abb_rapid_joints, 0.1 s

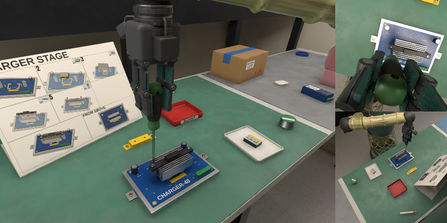R joints 126 22 83 87 -57 -98 -125, 694 42 245, 0 1 -100, 20 -98 -1, 31. Torso joints 471. Base. Camera 341 162 440, 79 -34 -51, -38 -92 3
MoveAbsJ [125.7,21.6,83.4,87.3,-56.8,-98.1,-125.0], vmax, fine, tool0;
g_MoveTo 31.1;
Set_torso [470.7];
Set_base [0.0,0.0,0.0];

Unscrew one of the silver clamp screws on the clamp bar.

MoveAbsJ [129.2,21.0,78.7,87.3,-53.7,-95.3,-100.4], vmax, fine, tool0;
g_MoveTo 0.0;
Set_torso [469.5];
